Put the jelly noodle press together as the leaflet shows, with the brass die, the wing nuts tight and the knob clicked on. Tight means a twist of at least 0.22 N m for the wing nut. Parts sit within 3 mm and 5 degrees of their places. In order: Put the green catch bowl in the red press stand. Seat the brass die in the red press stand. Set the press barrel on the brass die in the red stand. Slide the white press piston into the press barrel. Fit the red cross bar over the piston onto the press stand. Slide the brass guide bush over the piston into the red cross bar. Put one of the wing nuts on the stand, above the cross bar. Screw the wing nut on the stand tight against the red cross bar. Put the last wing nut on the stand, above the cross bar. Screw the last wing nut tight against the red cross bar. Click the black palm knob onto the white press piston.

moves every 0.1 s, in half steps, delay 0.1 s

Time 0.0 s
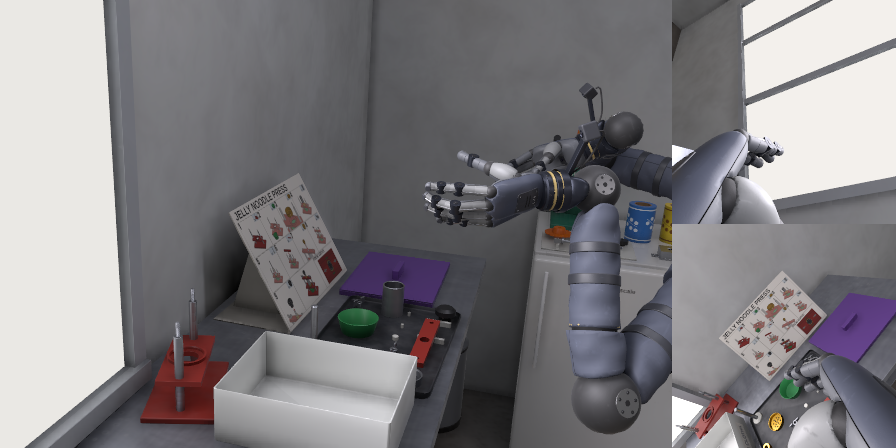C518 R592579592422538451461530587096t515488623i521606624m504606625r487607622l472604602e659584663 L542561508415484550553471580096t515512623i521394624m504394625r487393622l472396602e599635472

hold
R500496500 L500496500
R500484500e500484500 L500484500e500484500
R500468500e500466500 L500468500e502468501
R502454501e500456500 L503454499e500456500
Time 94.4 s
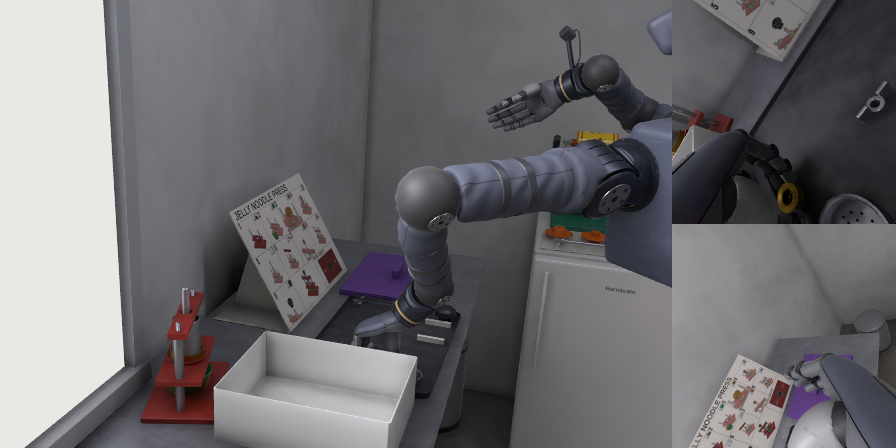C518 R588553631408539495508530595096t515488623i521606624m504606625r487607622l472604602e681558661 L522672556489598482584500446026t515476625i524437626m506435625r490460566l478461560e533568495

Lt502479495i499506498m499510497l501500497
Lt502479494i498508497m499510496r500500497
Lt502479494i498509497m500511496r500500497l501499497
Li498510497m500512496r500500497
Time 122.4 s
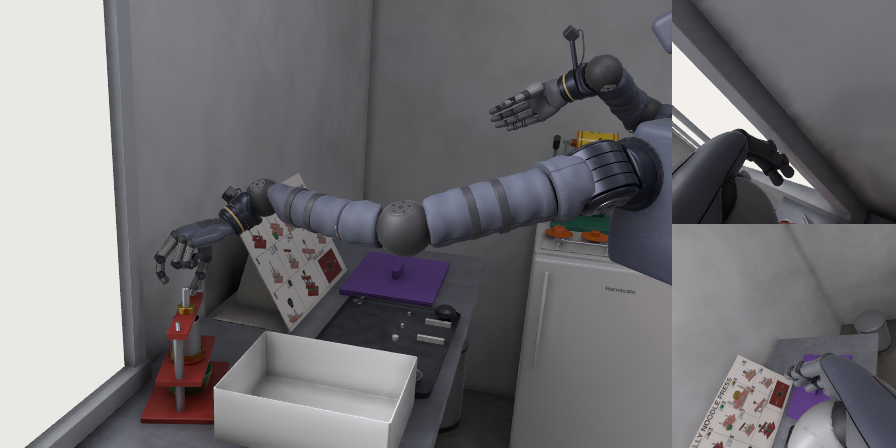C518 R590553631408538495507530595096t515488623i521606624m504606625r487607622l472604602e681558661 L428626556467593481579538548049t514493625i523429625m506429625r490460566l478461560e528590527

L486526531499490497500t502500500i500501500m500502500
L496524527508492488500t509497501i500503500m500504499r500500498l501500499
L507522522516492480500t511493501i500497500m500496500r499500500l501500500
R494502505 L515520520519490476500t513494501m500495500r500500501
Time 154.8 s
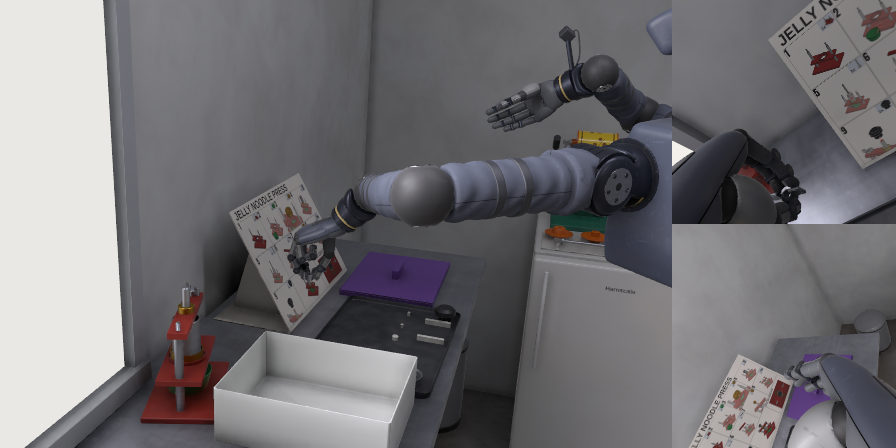C518 R588553631408539495508530595096t515488623i521606624m504606625r487607622l472604602e681558661 L489632583491600502596509474007t516464624i524444626m506441625r490457556l478458551e531562499

L449472419e531402490
L446478412e532424488
L440480413498500499500e528438495
L439486415498502496500e522450503
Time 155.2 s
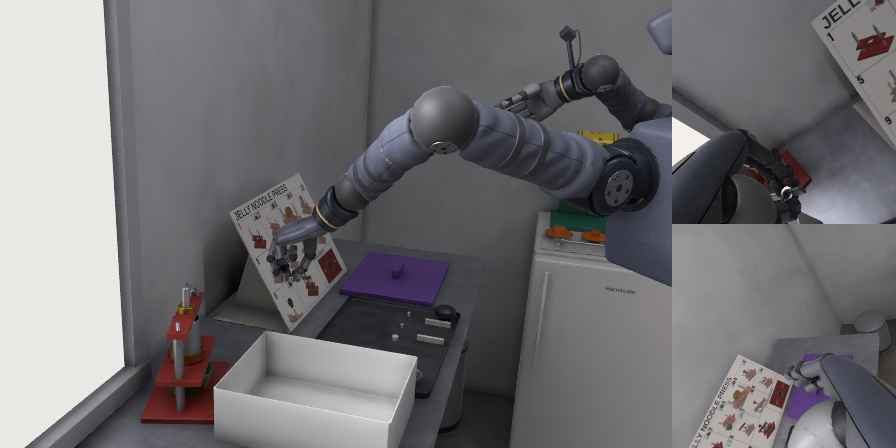C518 R588553631408538495508530595096t515488623i521606624m504606625r487607622l472604602e681558661 L479627567491600503596509475007t516464624i524444626m506441625r490457556l478458551e537538498

L438490417499504494500e514458515
L437492418497504493500e506464531
L440492428498504496500e499486519
L445492436499504497500e498526474
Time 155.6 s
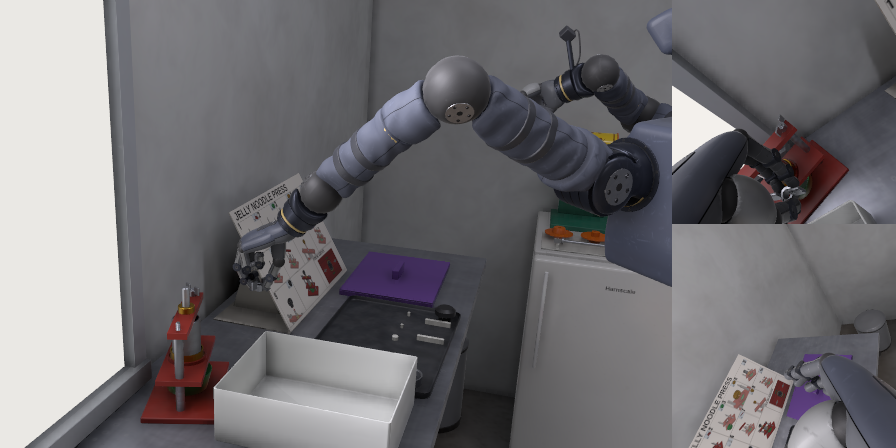C518 R588553631408538495508530595096t515488623i521606624m504606625r487607622l472604602e681558661 L466625548495600501596505472007t516464624i524444626m506441625r490457556l478458551e540528501

L448496438498506496500e498560443
L440500432496510495500t501484495m500509496e493584442
L430504433498514496500e485594461
L420512450498522499500
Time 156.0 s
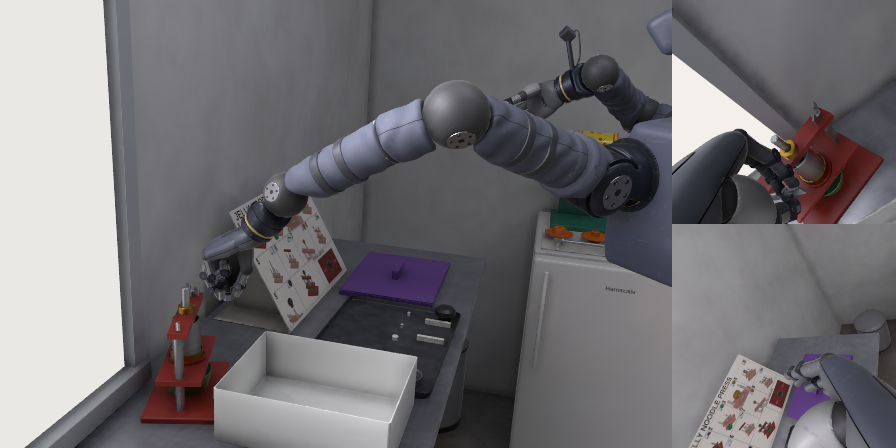C518 R588553631408538495507530595096t515488623i521606624m504606625r487607622l472604602e681558661 L453624533498600500595502468007t516464624i524444626m506441625r490457556l478458551e540539492

L419516469496526502500
L438514484495522504500
L461508490497516505500
L484502492
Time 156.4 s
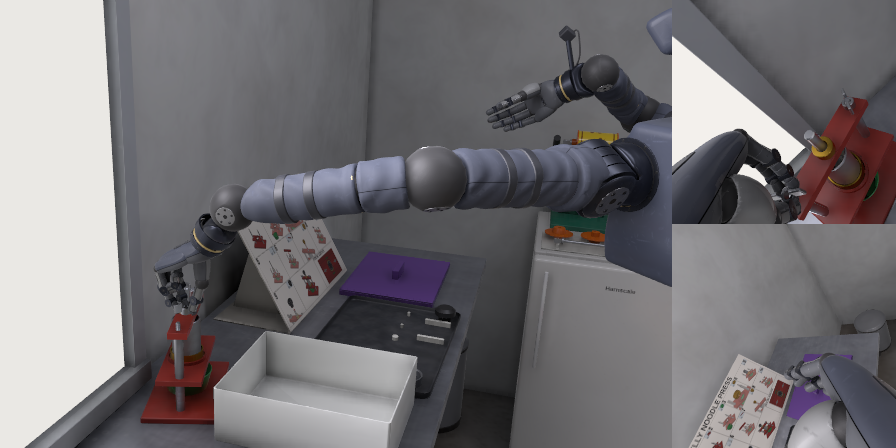C518 R588553631408539495508530595096t515488623i521606624m504606625r487607622l472604602e681558661 L437627526499600500588501453007t515465625i524444626m506441625r490457556l478458551e533562494

L497498493
hold
hold
hold
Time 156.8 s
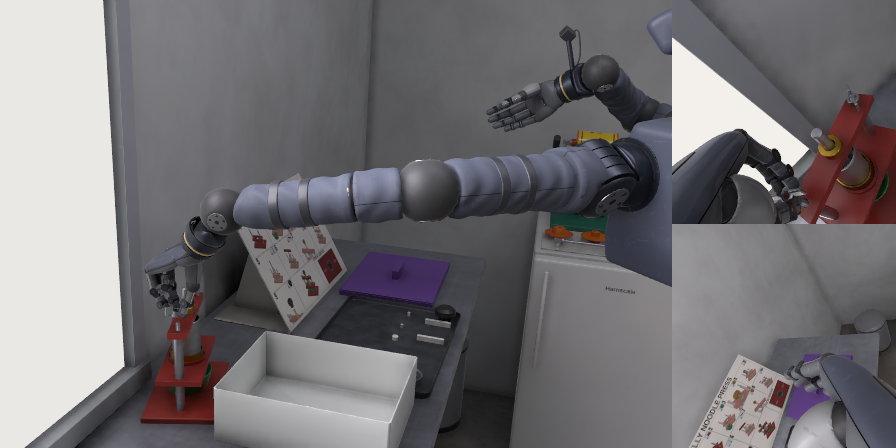C518 R588553631408538495508530595096t515488623i521606624m504606625r487607622l472604602e681558661 L435627525497600499587502450007t515465625i524444626m506441625r490457556l478458551e532565497

L500504500498500499500
L501508498
L504510498501500498500
L504510498499500497500
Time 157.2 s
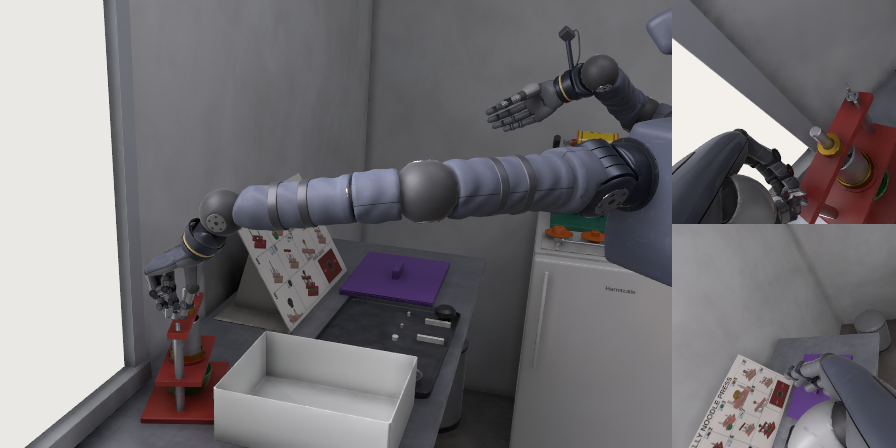C518 R588553631408539495508530595096t515488623i521606624m504606625r487607622l472604602e681558661 L434628525498600499587501450007t515465625i524444626m506441625r490457556l478458551e532565497

L503510499499500497500
L502510501
L500512500
L501512498
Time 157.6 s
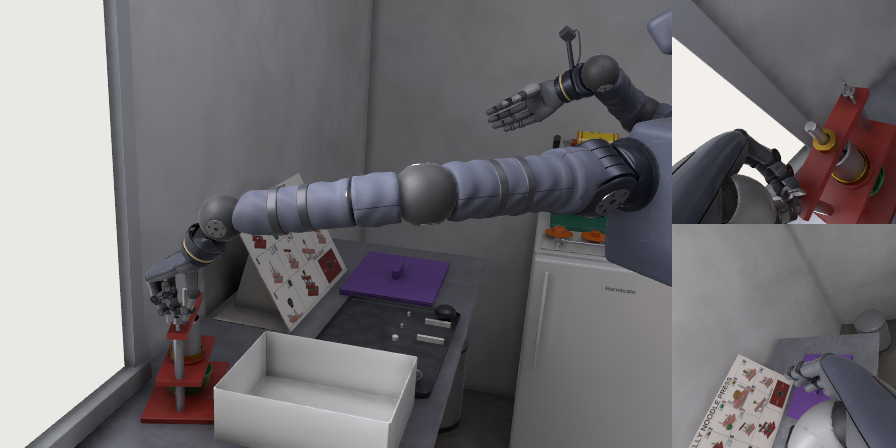C518 R588553631408539495508530595096t515488623i521606624m504606625r487607622l472604602e681558661 L435631525499600499587500450007t515465625i524444626m506441625r490457556l478458551e532567497

L501508498
hold
hold
hold
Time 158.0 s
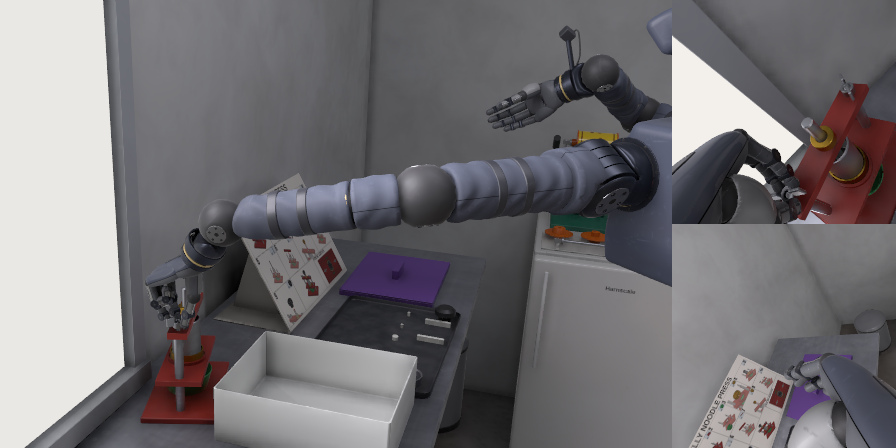C518 R588553631408539495508530595096t515488623i521606624m504606625r487607622l472604602e681558661 L435632525499600499587500450007t515465625i524444626m506441625r490457556l478458551e531567498

Lt501488496i499506498m500507497
Lt500497499i500502499m500502499
Lt500501500i500499500m500499500
Lt500502500i499498500m500498500
Lt500503500i499497500m500497500
Lt500504500i500495500m500496500
Lt500512500i500485499m500486500r500501502l500501501
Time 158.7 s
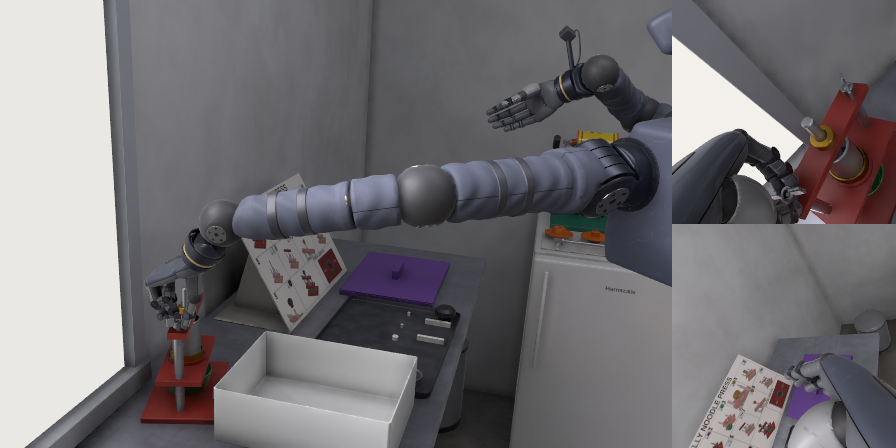C518 R588553631408539495508530595096t515488623i521606624m504606625r487607622l472604602e681558661 L435632524499600499587500450014t515468625i524440626m506438625r490457556l478458551e531567498

Lt500519500i500478499m500480500r500502506l501502505
Lt500517500i500482500m500484500r500502504l500502504
Li500491500m500492500r500503504
Lr500501505l501502503
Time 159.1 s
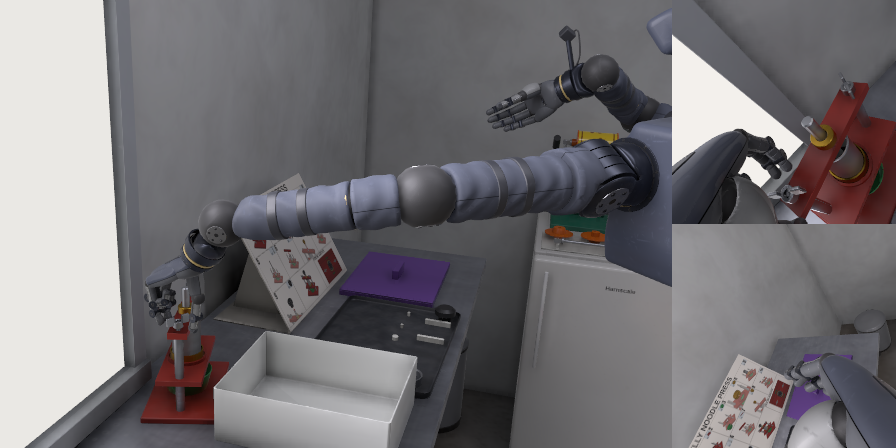C518 R588553631408539495508530595096t515488623i521606624m504606625r487607622l472604602e681558661 L435632524499600499587500450051t515485625i524419625m506419625r490459560l478460555e531568498

Ll501501503
hold
Lr500500502l500500501
L500498500r500500501l500500501
L499490502501500498500
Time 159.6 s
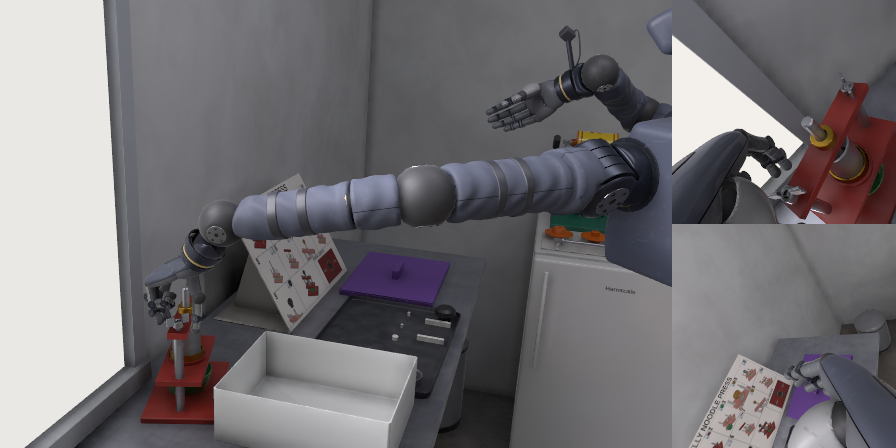C518 R588553631408539495508530595096t515488623i521606624m504606625r487607622l472604602e681558661 L435632524499600499587500450055t515488625i524419625m506418625r490460565l479462558e531568498

L498486506503498499500l500499501
L500490517503484502500
L502494528504472505500
L497496532503470507500
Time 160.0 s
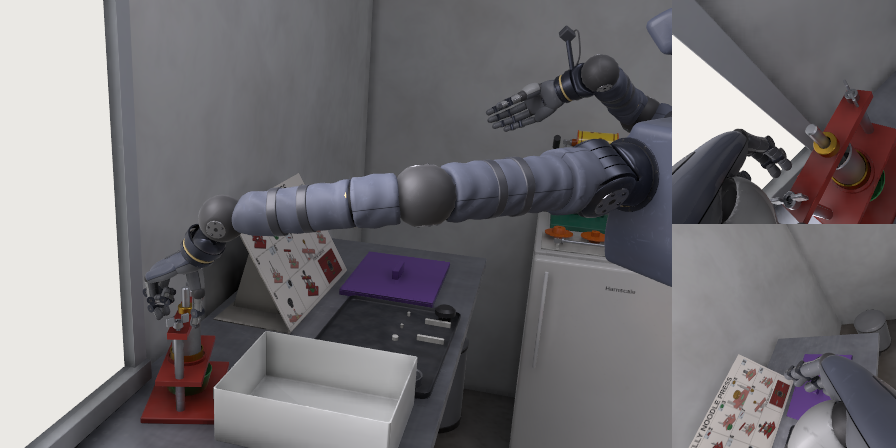C518 R588553631408539495508530595096t515488623i521606624m504606625r487607622l472604602e681558661 L435631526499600500589501454055t515488625i524419625m506418625r490460566l478461559e532566497

L487498530502470508500
L472498520502468508500
L467498506503468507500t500495500i500505500m500505500
L482500490502472504500
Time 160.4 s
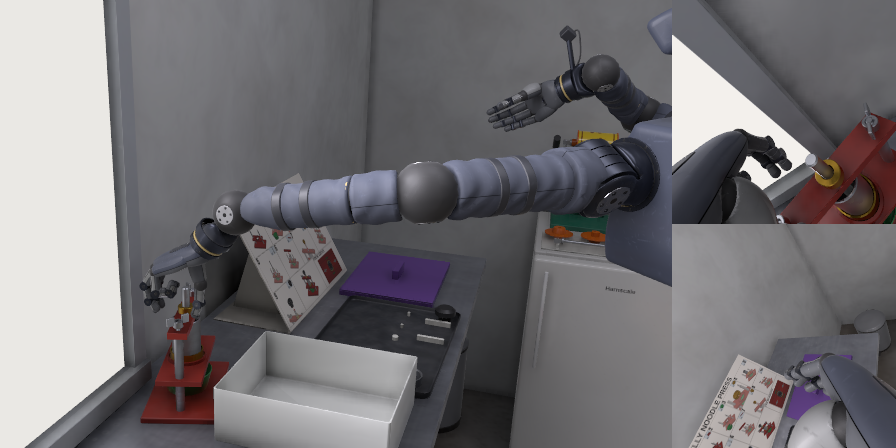C518 R588553631408538495508530595096t515488623i521606624m504606625r487607622l472604602e681558661 L432630532493600501597507476055t515488625i524419625m506418625r490460566l478461559e531567498

L504500481501476503500i500505500m500505500
L518498474500476500500t500500499i499500500m500501500
L526498469500476500500t499495499i500503500m500503500r500500499
L519498465500478500500t499490498i500506499m500506498r500500497l501499498
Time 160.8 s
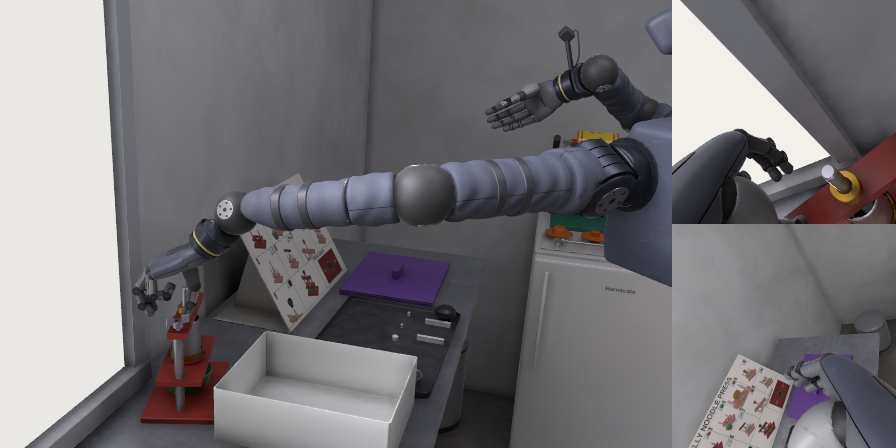C518 R588553631408539495508530595096t515488623i521606624m504606625r487607622l472604602e681558661 L430630529491600500600509496043t516482624i524424625m506424625r490460566l478461559e532566497

L507500461500480500500t500484497i500509499m500509498
L490500464500486500500t499485497i499508499m500508498r500500497l501500497
L477500470498492499500t497506501i500496501m500496502r500500502l500500502
L467498480t496509502r500500502l500500502
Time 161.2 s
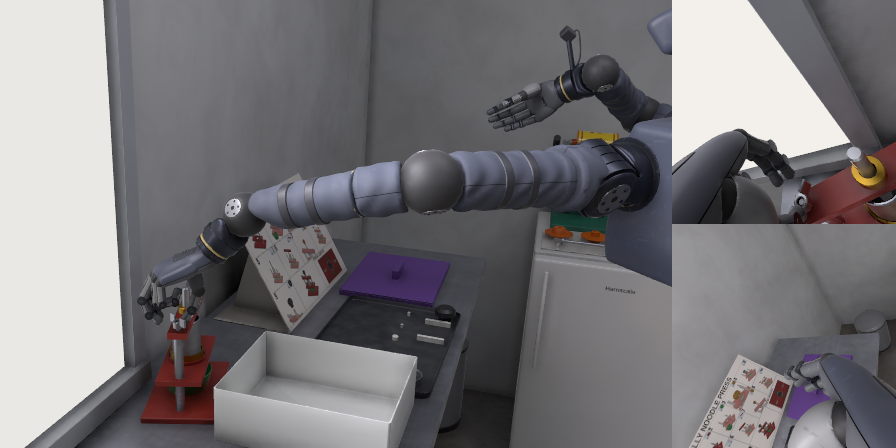C518 R588553632408538495508530595096t515488623i521606624m504606625r487607622l472604602e681558661 L432630522491600499599509510027t518474623i523432624m506432623r490460563l479460557e533562495

L462498491t496510502l500500502
L466502508t497504500m500498500r500500501l500501501
L474504521t498499500
L484502530t500496500
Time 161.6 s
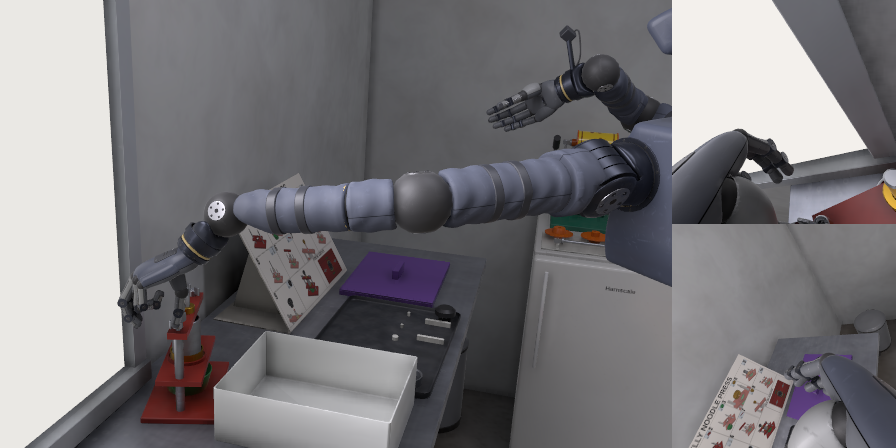C518 R588553631408539495508530595096t515488623i521606624m504606625r487607622l472604602e681558661 L425630519492600499599508512047t513487625i524426625m506426626r490460565l479461559e530572501

L493502539t503494500
L507502539t505493499
R501500503 L518502537502500501500t509494500
L530502528t510497500
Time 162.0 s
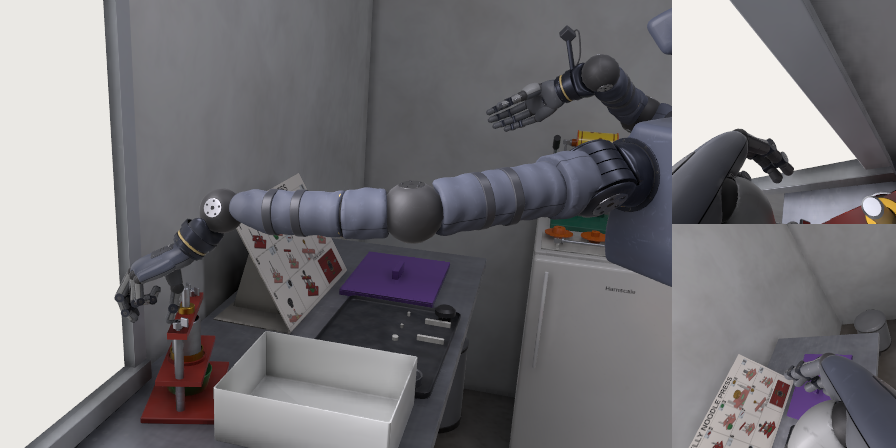C518 R588553631408539495507530595096t515488623i521606624m504606625r487607622l472604602e681558661 L424630525492600498599508512041t508481624i524426625m506426625r490460566l479461560e529576506

L536504515t509502501
L537502496t507505501
L532500481t503506501
R501498496 L520500467t500507500
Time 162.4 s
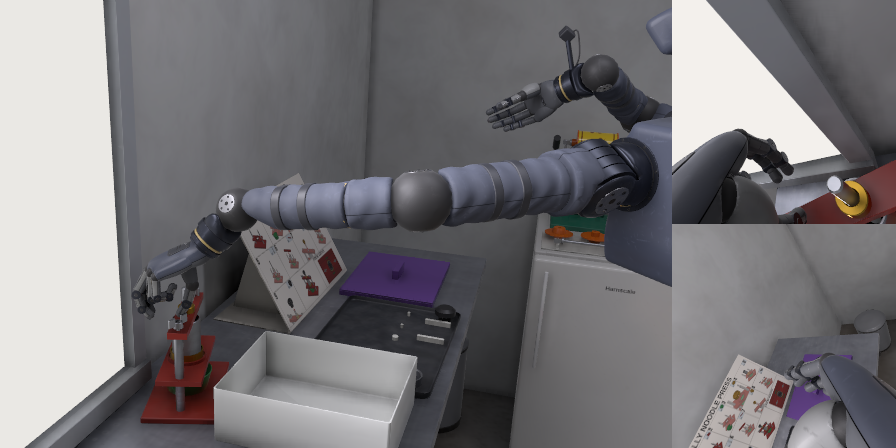C518 R588553632408539495508530595096t515488623i521606624m504606625r487607622l472604602e681558661 L430630529491600498599509512035t519476624i524426625m506425625r490460566l479461560e531568499

L507500461
L493500464t496505500
L480500472t495503500
L471498482t494502501
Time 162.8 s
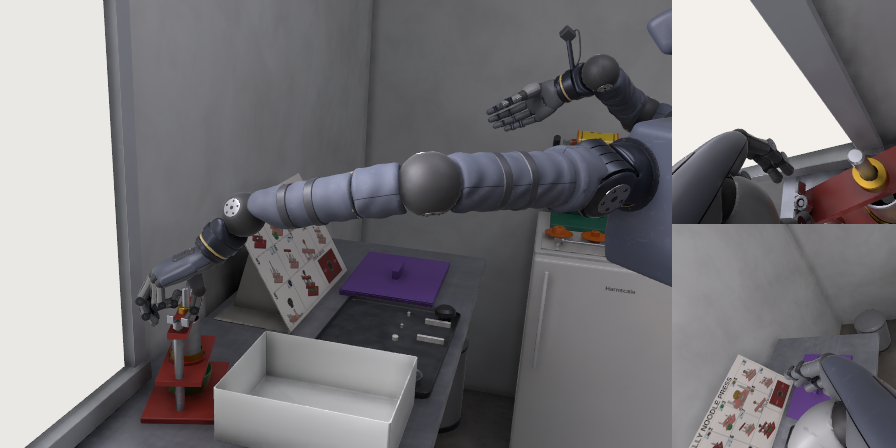C518 R588553631408539495508530595096t515488623i521606624m504606625r487607622l472604602e681558661 L432630522491600499599509512042t521482624i524426625m506425625r490460566l479461560e533563496

R500500500 L467498492t493499500
L466500504t493496500
L470502516t494492499
L481504528t498490499
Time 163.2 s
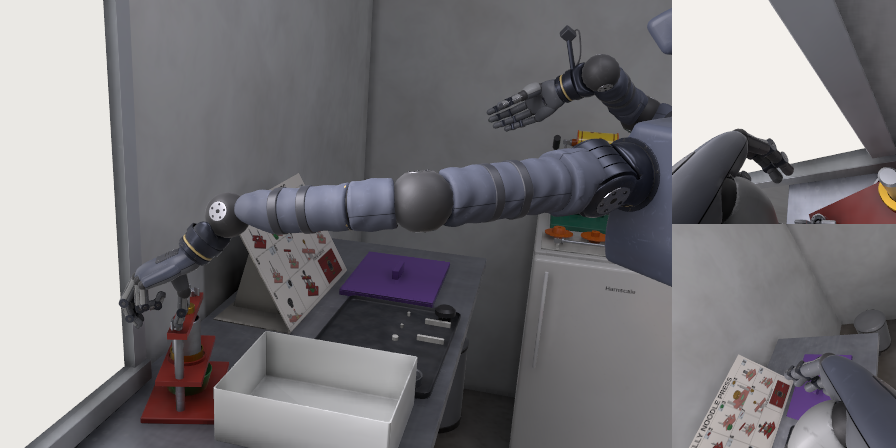C518 R588553631408538495508530595096t515488623i521606624m504606625r487607622l472604602e681558661 L426630520492600499599508512048t514489625i524426625m506425625r490460566l479461560e530571501

L492502536t501490500
L505500539t504491500
R503500502 L516498537t506493500
L527500528t508496500
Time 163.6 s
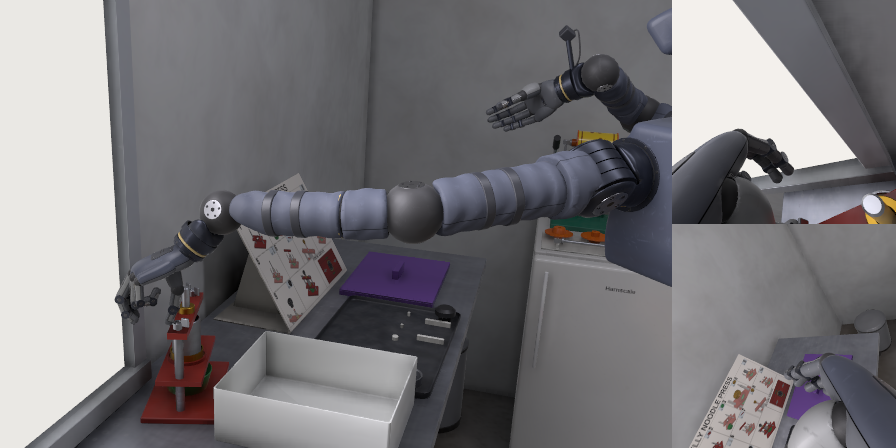C518 R588553631408539495507530595096t515488623i521606624m504606625r487607622l472604602e681558661 L424630525492600498599508512039t508479624i524426625m506425625r490460566l479461560e529576505

L536502515t508501501
L537502499t507505501
L530502484t505508501
R499500497 L521500469t502509501
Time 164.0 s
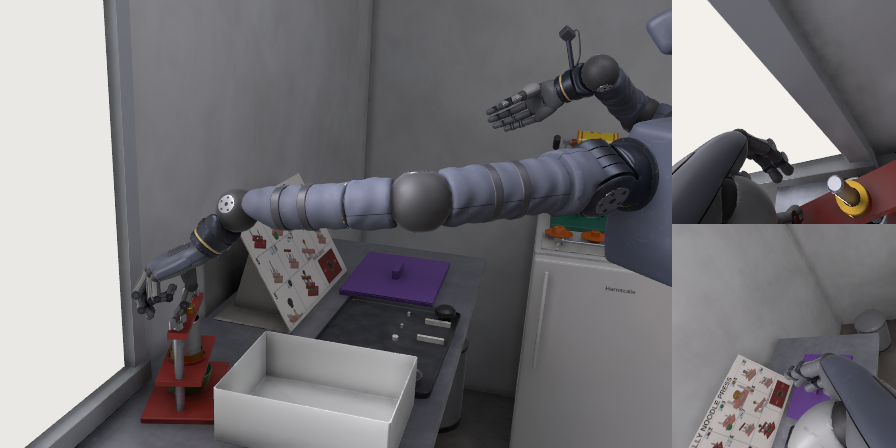C518 R588553632408539495508530595096t515488623i521606624m504606625r487607622l472604602e681558661 L430630528491600498599509512032t517472623i524426625m506425625r490460566l479461560e531568499

L510500463t499509501
L495500465t497508501
L481498470t495506501
L471498478t494504500
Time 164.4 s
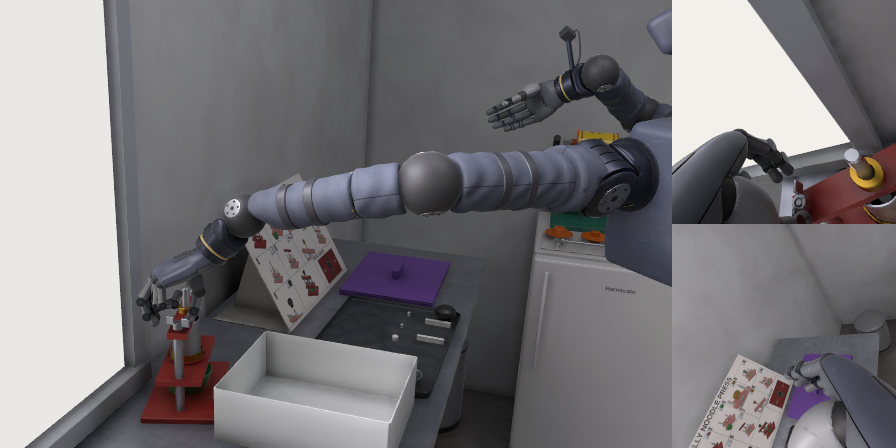C518 R588553631408539495508530595096t515488623i521606624m504606625r487607622l472604602e681558661 L432631522491600499599509512041t521481624i524426625m506425625r490460566l479461560e532563496

L466498489t493500500
L464500502t494496499
L468502515t495493499
R499500502 L479502527t498491499
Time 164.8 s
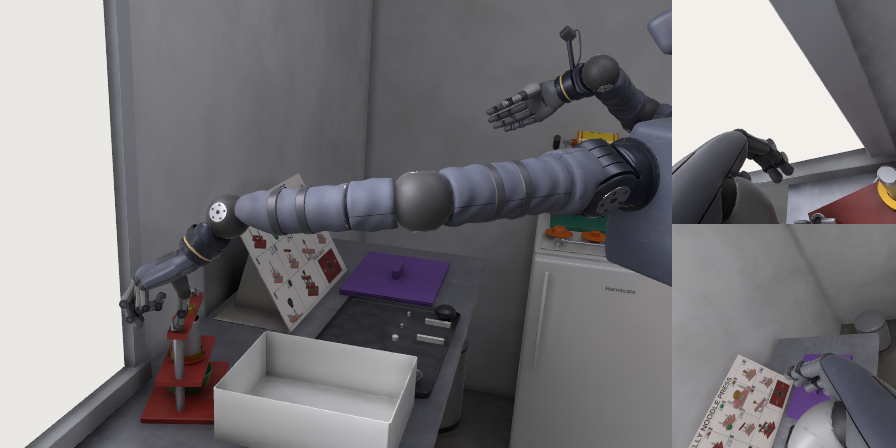C518 R588553631408538495508530595096t515488623i521606624m504606625r487607622l472604602e681558661 L426630520492600499599508512049t514489625i524426625m506425625r490460566l479461560e530571501

L491500535t501491499
L505500539t503491500
L517500538t506492500
R503500502 L529500529t508495501
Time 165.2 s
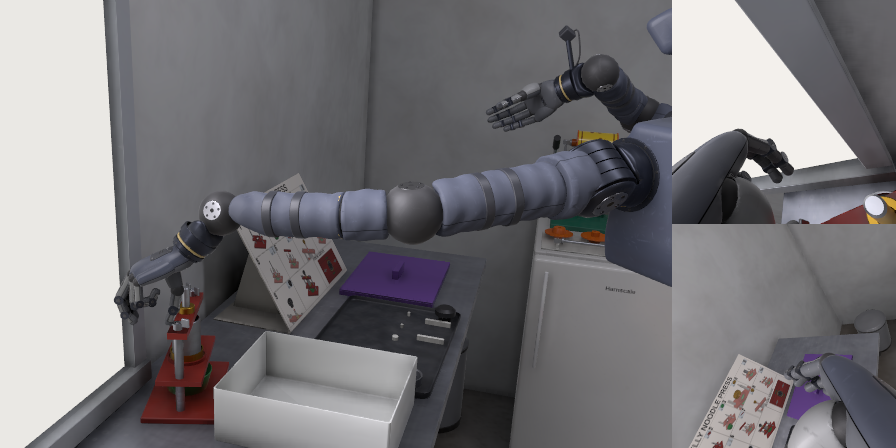C518 R588553631408539495507530595096t515488623i521606624m504606625r487607622l472604602e681558661 L424631525492600498599508512040t508481623i524426625m506425625r490460566l479461560e529576506

L535502516t508500501
L536502500t507504501
L532502485t504507501
R499500497 L523500470500496500500t502509501
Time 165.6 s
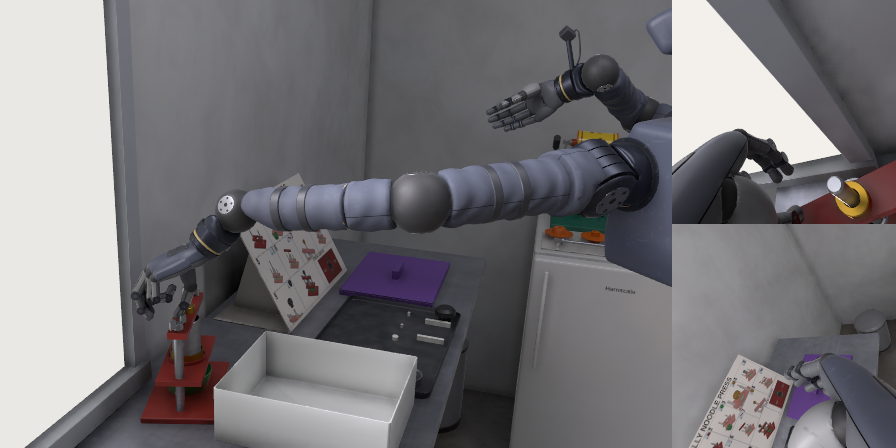C518 R588553632408539495508530595096t515488623i521606624m504606625r487607622l472604602e682558661 L430631529491600499599509512032t517472624i524426625m506425625r490460566l479461560e531569499

L512500462500490500500t499509501
L497500459500482500500t497508501
L484500463500476500500t495506500
L475498473500474500500t494504500
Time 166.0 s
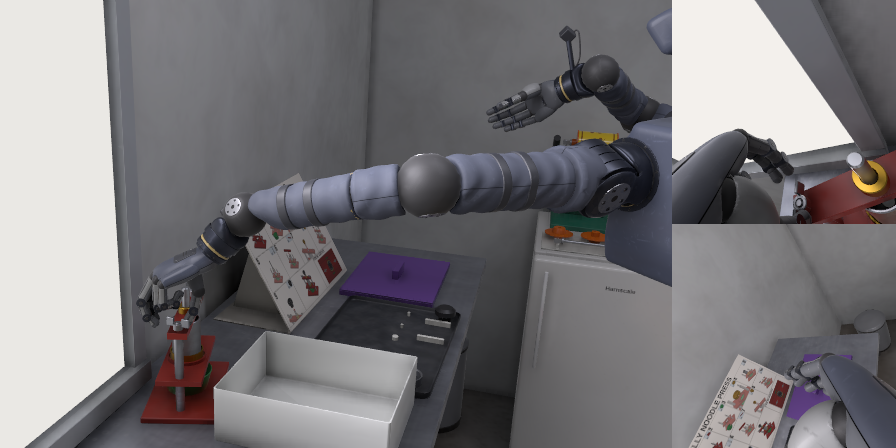C518 R588553631408539495508530595096t515488623i521606624m504606625r487607622l472604602e681558661 L432631522491600498598509519041t521481625i524426625m506425625r490460566l479461560e532563496

L468500483500474500500t494500499
L467502495500472500500t494496499
L473502508500472500500t496492499
L483502522499474502500t499490500
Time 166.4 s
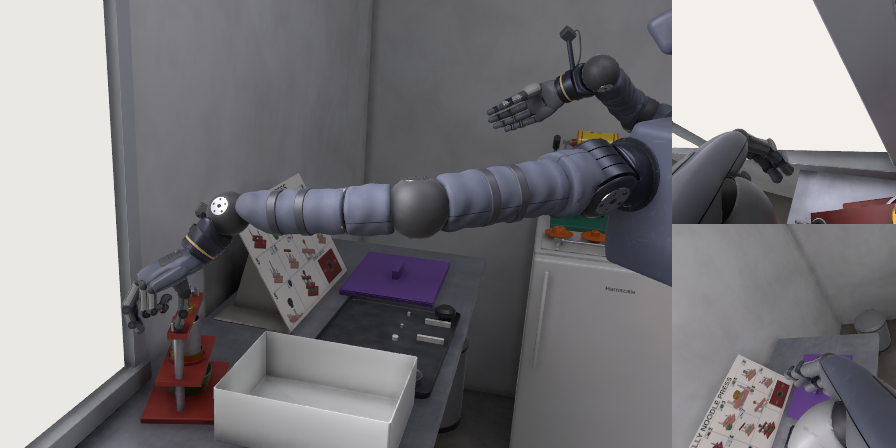C518 R588553631408538495508530595096t515488623i521606624m504606625r487607622l472604602e681558661 L426631517492600497592508539049t514490624i524426625m506425625r490460566l479461560e529575504

R499500502 L493502532499474502500t502490500
R501500503 L504500537499472502500t506491500
L516500537500472500500t508494500
L527504528502472497500t508499501
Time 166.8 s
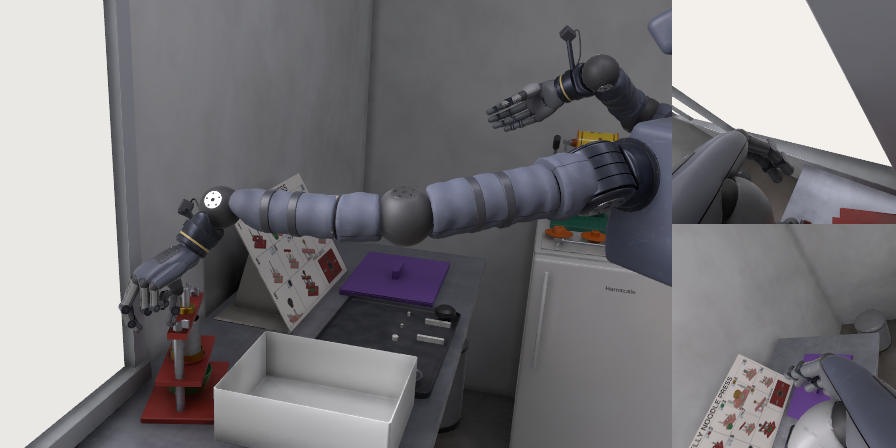C518 R588553631408539495507530595096t515488623i521606624m504606625r487607622l472604602e681558661 L425631521493600495582509557037t508477623i524426625m506425625r490460566l479461560e527581516

L534506514506472495500t508505502
L536504498508474491500t505508502
L530502481507476493500t502510502
L518500481505484496500t499509501
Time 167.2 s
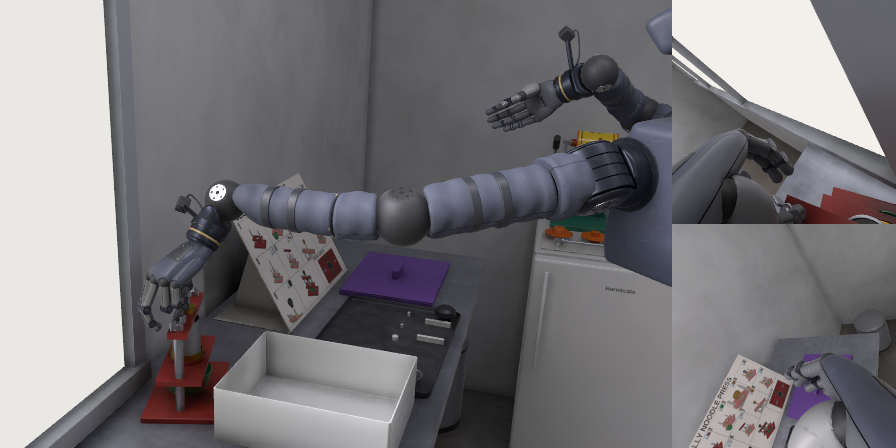C518 R588553632408539495508530595096t515488623i521606624m504606625r487607622l472604602e681558661 L431632525498600498569503573034t519474624i524426625m506425625r490460566l479461560e527581517

Lt497508500
Lt496506500
Lt495504500
L503498499t494502500
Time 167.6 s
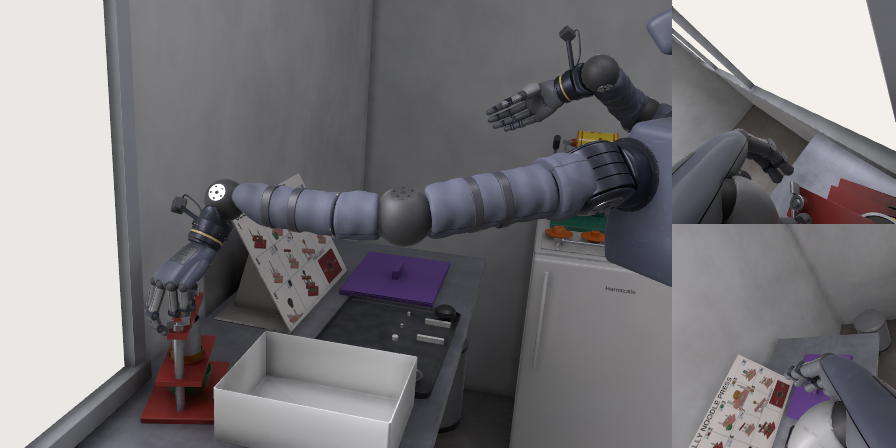C518 R588553631408539495508530595096t515488623i521606624m504606625r487607622l472604602e681558661 L434632522500600500563500578042t520483625i524426625m506425625r490460566l479461560e527581516

Lt494501500
L501498498t494500499
Lt495499499
Lt495498499
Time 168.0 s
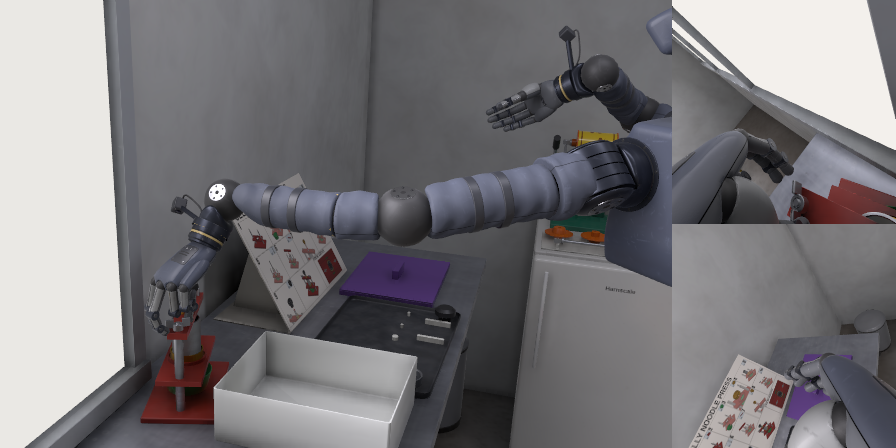C518 R588553631408539495508530595096t515488623i521606624m504606625r487607622l472604602e681558661 L434632522500600500563500578044t517484625i524426625m506425625r490460566l479461560e527581515

hold
Lt496498500
Lt496497500
Lt498500500i500505500m500505500
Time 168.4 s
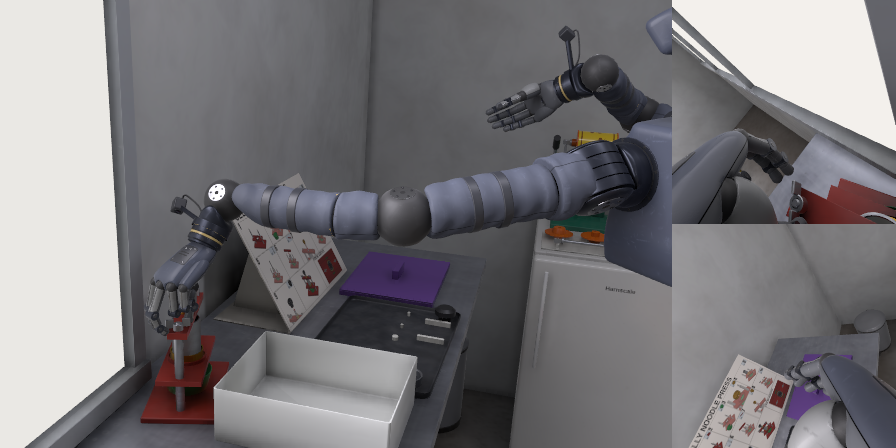C518 R588553632408539495508530595096t515488623i521606624m504606625r487607622l472604602e681558661 L434632522500600500563500578043t515483624i524426625m506425625r490460566l479461560e527581516

L503498499t499500500
L504498501500502500500t500501500i500505500m500505500
L505498503500506500500t500500499i500505500m500505500
L505498503500508500500t499500500i500505500m500505500
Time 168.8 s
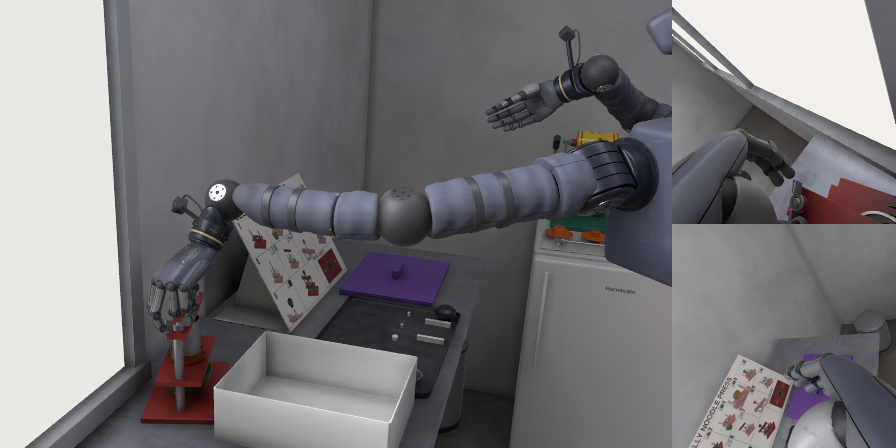C518 R588553632408539495508530595096t515488623i521606624m504606625r487607622l472604602e681558661 L434632522500600500564500577038t515483625i524430625m506430625r490460566l479461560e527581515

L505498503500510500500t500495500i500501500m500501500
L504498505500516500500t500490499i500502499m500501499r500499498l500499498
L502500504500524500500t501485497i499505498m500503498r500500497l501500497
L501500503500532500500t500489498l501500497
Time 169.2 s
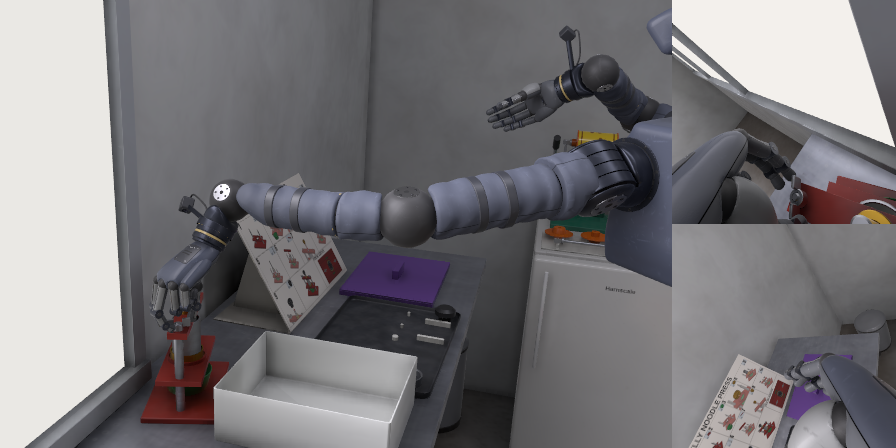C518 R588553631408539495507530595096t515488623i521606624m504606625r487607622l472604602e681558661 L435632523500600499570500572032t516480624i524432626m506434625r490460565l479461559e528579511

L501498503500536500500i499507498r500500497l501499497
L501498503503536499500t499494499i499507498m500502499r500500497l501500497
L501498503503536499500l500500498
L501498503500536500500t498491498i499511497m500505499r500500497l500500498
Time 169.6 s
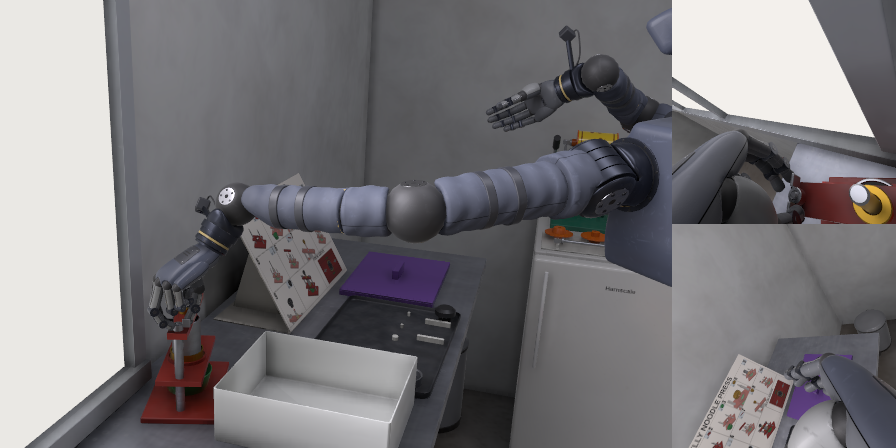C518 R588553631408539495507530595096t515488623i521606624m504606625r487607622l472604602e681558661 L435632523500600500586500552022t517473623i523435625m506437623r490460561l479460555e530574503

L501498503500536500500l500500498
L501498503500534500500t498491498i500512497r500499497l500499498
L501498503500536500500t498491498i500512497m500503500l500499498
L501498503500536500500
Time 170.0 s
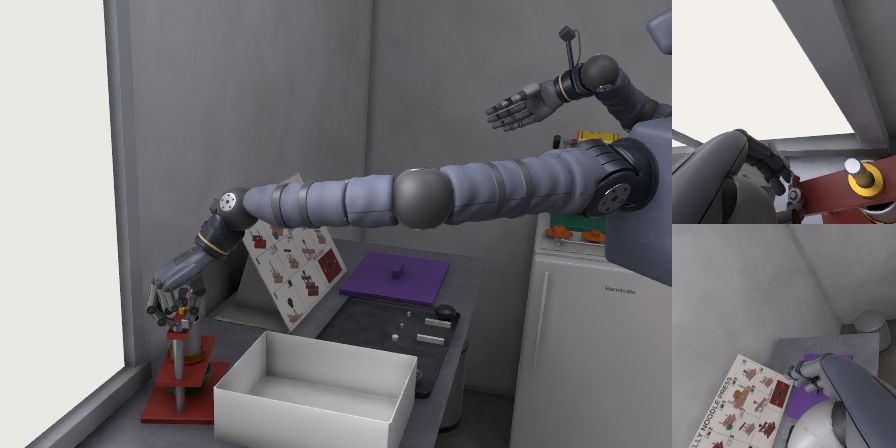C518 R588553631408539495508530595096t515488623i521606624m504606625r487607622l472604602e681558661 L435632523500600499596500528018t517471623i523435625m506442622r491460558l479460553e531568498

L501498503500536500500i499512497r499499499l500499499
L501498503500536500500t496490498
L501498503502538501500t496491498i500509498r499498499l500499499
L501500503501538498500t498487497i500508498m500499501
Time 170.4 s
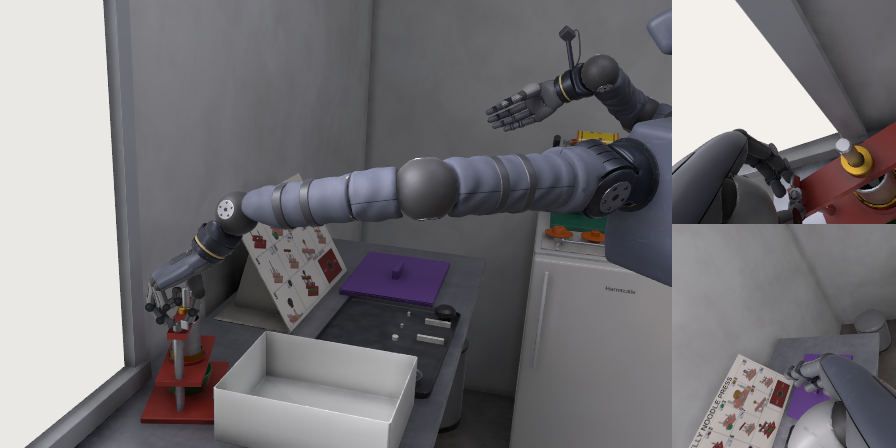C518 R588553631408539495508530595096t515488623i521606624m504606625r487607622l472604602e681558661 L434632523500600499600500502017t518472624i523435625m506444622r490459557l478459551e532564497

L501500503501536498500t498489497i500507498m500497501
L501500503500534500500t496492498i500506498m500496501
L502500504500522500500t495495499i501505499m500496501
L501500506t493496499i501505499m500497501r500500501l500500501
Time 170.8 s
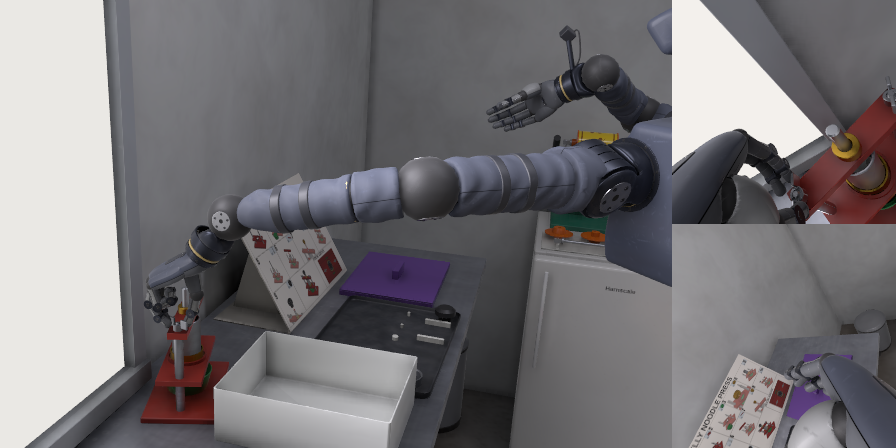C518 R588553631408539495507530595096t515488623i521606624m504606625r487607622l472604602e681558661 L434632523500600499597500476019t522472624i522434626m506441623r490458556l478458551e532564497

Lt493494499i501506499m500499501
Lt493491498i501507498m500501500
Lt494489497i501508498m500502499r500499500
Li501507498r500499499
L504500505500500500500t493491498
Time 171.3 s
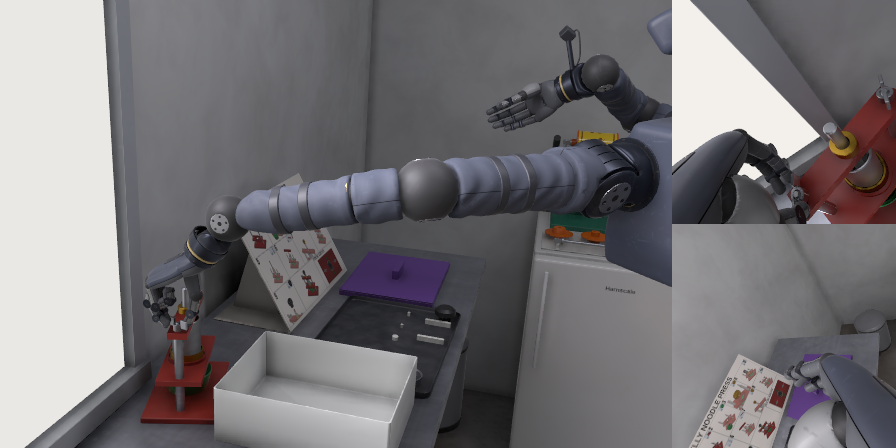C518 R588553631408539495508530595096t515488623i521606624m504606625r487607622l472604602e681558661 L434632523500600499596500474020t523472624i522434626m506440624r490457557l478458552e532565497

L503500507500494500500t493495499i501504499m500497501r500501502l501501501
L503500507500488500500t492500500i501500499m500493501r500501503l501502505
L504500505501478498500t493504501i502497500m500491502r500502508l501502507
L502500504501470498500t493504500m500493501r500502507
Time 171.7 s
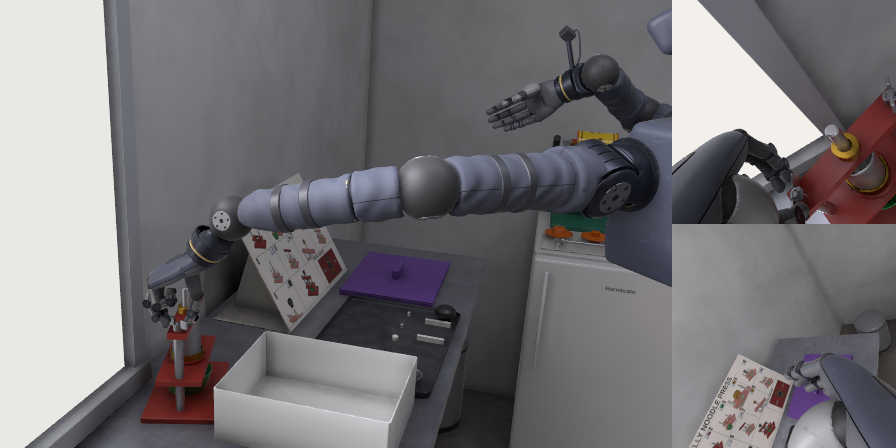C518 R588553631408539495508530595096t515488623i521606624m504606625r487607622l472604602e681558661 L434632523500600499598500481023t521472624i522433625m506436624r490458559l478460554e532564496

L502498504500466500500t493504500i502497500l500501504
L503492502500466500500t494503500r500500502
L502472501502474501500t496502500r500500501
L503450502499482502500t500505500i501495500m500495500r500500501
